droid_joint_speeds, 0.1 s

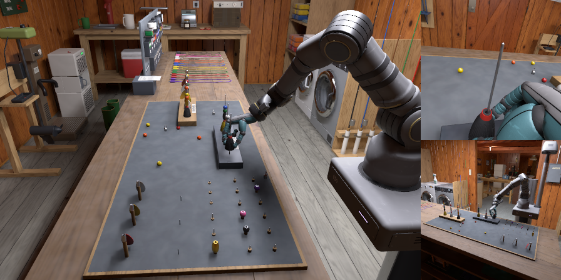R joints -3 40 -54 120 109 58 -76, 456 -211 76, 32 46 -83, 82 -57 0, 13, tips 13 22 105, 13 58 106, 6 37 57. Torso joints 581. Base. Camera 571 638 535, -5 -88 -46, -100 6 0

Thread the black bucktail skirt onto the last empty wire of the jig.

[0.08, 0.12, 0.10, -0.01, 0.14, 0.03, -0.11, 0.85, 0.000, -0.030, 0.000, -0.001, 0.030, 0.000, 0.000, 0.000, 0.000, -0.001, 0.000, 0.000, 0.00]
